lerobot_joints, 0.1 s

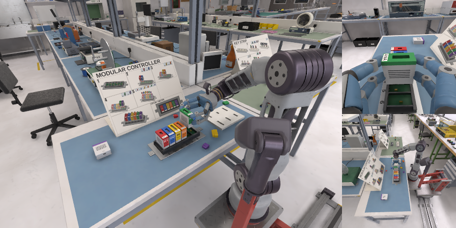R joints 26 -6 131 62 102 -41, 601 98 109, 0 97 -25, 100 0 -1, 51, tips 18 -34 146, 18 34 146, -18 34 146, -18 -33 146. Torso joints 111. Base. Camera 137 493 520, 69 -46 -55, -57 -82 -4
{"j1.pos": 26.3, "j2.pos": -5.9, "j3.pos": 131.1, "j4.pos": 62.3, "j5.pos": 101.8, "j6.pos": -41.0, "grip.pos": 41, "thumb_x.pos": 18.0, "thumb_y.pos": -33.6, "thumb_z.pos": 145.6, "index_x.pos": 18.4, "index_y.pos": 33.7, "index_z.pos": 145.8, "middle_x.pos": -18.4, "middle_y.pos": 33.9, "middle_z.pos": 145.9, "ring_x.pos": -18.4, "ring_y.pos": -33.4, "ring_z.pos": 145.8, "t1.pos": 111.3, "forward.pos": 0.0, "left.pos": 0.0, "turn_left.pos": 0.0}

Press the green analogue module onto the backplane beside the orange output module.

{"j1.pos": 26.1, "j2.pos": -4.1, "j3.pos": 133.4, "j4.pos": 61.5, "j5.pos": 99.4, "j6.pos": -44.7, "grip.pos": 29, "thumb_x.pos": 17.9, "thumb_y.pos": -6.5, "thumb_z.pos": 136.6, "index_x.pos": 18.4, "index_y.pos": -5.2, "index_z.pos": 130.9, "middle_x.pos": -18.4, "middle_y.pos": -6.2, "middle_z.pos": 130.9, "ring_x.pos": -18.4, "ring_y.pos": 5.6, "ring_z.pos": 130.8, "t1.pos": 111.3, "forward.pos": 0.0, "left.pos": 0.1, "turn_left.pos": 0.0}
